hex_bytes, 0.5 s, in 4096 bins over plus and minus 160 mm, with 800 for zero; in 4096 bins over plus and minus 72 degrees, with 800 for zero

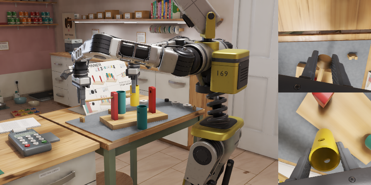R -27 378 1650, 0 100 -3, -14 -2 -99, 49. L -272 378 1410, 0 100 0, -50 -1 86, 27. Base. Camera 1390, 0 23 97, 100 1 0

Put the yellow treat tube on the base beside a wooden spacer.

8FBBC681D81980244899C800800800800800800FFD800800800
